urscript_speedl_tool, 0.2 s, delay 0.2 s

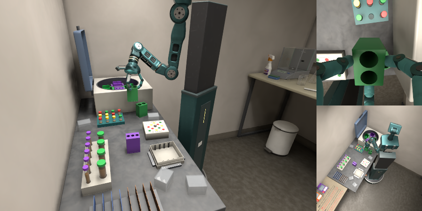R -156 367 1065, -1 100 -1, 33 2 94, 54, tips 0 -36 152, 31 18 152, -30 17 152. Base. Camera 610, 1 42 91, 100 -3 0

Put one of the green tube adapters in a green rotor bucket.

speedl(in_tool([0.142, 0.111, -0.091, 0.05, 0.05, 1.13]), a=5)
rq_move(187)
set_thumb([0.000, 0.000, 0.000])
set_index([0.000, 0.000, 0.000])
set_middle([0.000, 0.000, 0.000])
set_base([0.000, 0.000, 0.00])
